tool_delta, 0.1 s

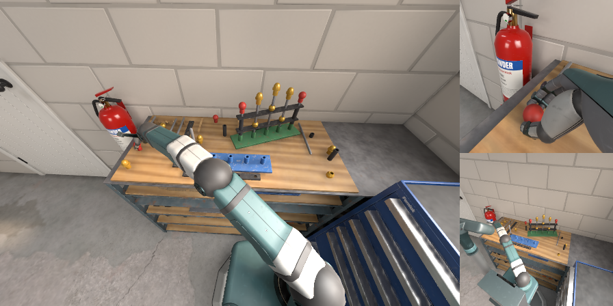R -460 545 531, -59 80 -10, -18 0 98, 22, tips 15 26 124, 24 63 125, 6 63 124. Base. Head 13 49. Camera 595, 0 75 66, 100 0 0

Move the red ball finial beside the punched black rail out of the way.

R497500503500500500485t502516496i498491497m500493497
